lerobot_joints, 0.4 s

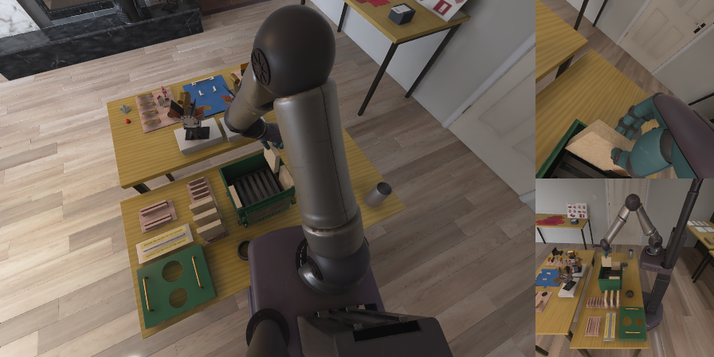R joints -21 37 3 108 129 -53 -46, 487 59 314, -1 0 -100, 29 -96 0, 14, tips 16 31 124, 24 60 125, 7 60 125, -10 43 56, -22 42 51. Torso joints 835. Base. Camera 7 145 981, 46 -7 -88, -14 -99 0
{"j1.pos": -21.1, "j2.pos": 37.2, "j3.pos": 2.6, "j4.pos": 107.9, "j5.pos": 129.0, "j6.pos": -53.0, "j7.pos": -45.6, "grip.pos": 14, "thumb_x.pos": 15.7, "thumb_y.pos": 30.9, "thumb_z.pos": 124.2, "index_x.pos": 23.9, "index_y.pos": 59.7, "index_z.pos": 125.3, "middle_x.pos": 7.3, "middle_y.pos": 59.7, "middle_z.pos": 125.2, "ring_x.pos": -10.2, "ring_y.pos": 43.0, "ring_z.pos": 56.0, "little_x.pos": -22.3, "little_y.pos": 41.9, "little_z.pos": 51.2, "t1.pos": 834.6, "forward.pos": 0.0, "left.pos": 0.0, "turn_left.pos": 0.0}

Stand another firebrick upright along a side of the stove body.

{"j1.pos": -21.8, "j2.pos": 42.1, "j3.pos": 1.7, "j4.pos": 107.7, "j5.pos": 126.4, "j6.pos": -49.9, "j7.pos": -40.6, "grip.pos": 0, "thumb_x.pos": 17.2, "thumb_y.pos": 50.9, "thumb_z.pos": 117.0, "index_x.pos": 22.0, "index_y.pos": 49.3, "index_z.pos": 121.5, "middle_x.pos": 5.3, "middle_y.pos": 49.6, "middle_z.pos": 120.9, "ring_x.pos": -10.5, "ring_y.pos": 42.4, "ring_z.pos": 55.7, "little_x.pos": -21.6, "little_y.pos": 41.4, "little_z.pos": 51.1, "t1.pos": 834.8, "forward.pos": 0.0, "left.pos": -0.1, "turn_left.pos": 0.0}
